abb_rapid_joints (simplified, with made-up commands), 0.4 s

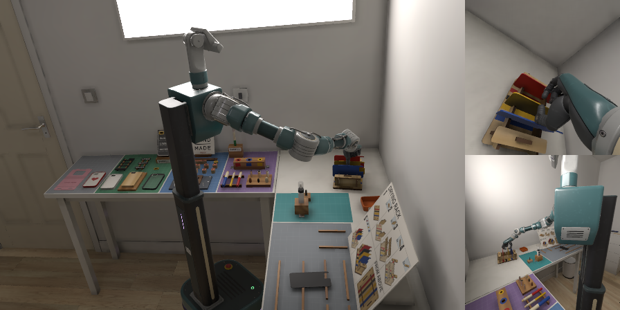R joints 48 58 -63 71 99 -35 -38, 618 -340 105, 10 6 -99, 85 51 12, 7, tips 16 30 106, 18 60 108, 7 44 67, -10 42 59, -22 41 53. Torso joints 806. Base. Camera -797 -1478 1115, 49 74 -46, 80 -59 -11
MoveAbsJ [48.2,58.4,-63.3,70.6,99.4,-34.9,-37.9], v10, fine, tool0;
g_MoveTo 6.5;
Set_thumb [16.5,30.3,106.3];
Set_index [18.0,60.1,108.1];
Set_middle [6.9,43.5,66.6];
Set_ring [-9.9,41.6,58.6];
Set_little [-21.9,40.7,53.0];
Set_torso [805.9];
Set_base [0.0,0.0,0.0];

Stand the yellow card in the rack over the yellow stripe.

MoveAbsJ [48.0,59.3,-62.9,71.6,99.9,-35.3,-37.7], v20, fine, tool0;
g_MoveTo 13.8;
Set_thumb [17.7,24.4,107.1];
Set_index [17.2,62.3,108.1];
Set_middle [5.8,43.5,72.6];
Set_ring [-9.9,40.7,64.4];
Set_little [-21.3,39.4,58.5];
Set_base [-0.1,0.0,0.0];
